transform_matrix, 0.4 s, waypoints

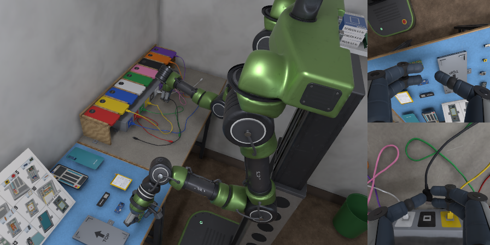R 549 -404 70, 5 -7 -100, -1 100 -7, 7, tips 0 -13 129, 12 11 131, -12 11 130. L 328 331 122, 8 1 -100, 34 94 3, 18, tips 0 18 129, 12 -17 131, -12 -17 131. Base. Camera 76 763 1063, 21 -70 -68, -92 -37 9
right matrix: -0.999 -0.006 0.048 0.549 -0.009 0.998 -0.066 -0.404 -0.047 -0.066 -0.997 0.070; gripper: 0.007; thumb: 0.000 -0.013 0.129; index: 0.012 0.011 0.131; middle: -0.012 0.011 0.130
left matrix: -0.936 0.344 0.077 0.328 0.345 0.938 0.008 0.331 -0.070 0.035 -0.997 0.122; gripper: 0.018; thumb: 0.000 0.018 0.129; index: 0.012 -0.017 0.131; middle: -0.012 -0.017 0.131
base: 0.000 0.000 0.000

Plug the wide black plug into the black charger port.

right matrix: -0.999 -0.006 0.031 0.616 -0.011 0.987 -0.163 -0.420 -0.030 -0.163 -0.986 0.036; gripper: 0.000; thumb: 0.000 0.006 0.114; index: 0.012 -0.005 0.121; middle: -0.012 -0.005 0.120
left matrix: -0.936 0.343 0.078 0.328 0.345 0.939 0.008 0.331 -0.070 0.035 -0.997 0.122; middle: -0.012 -0.018 0.131
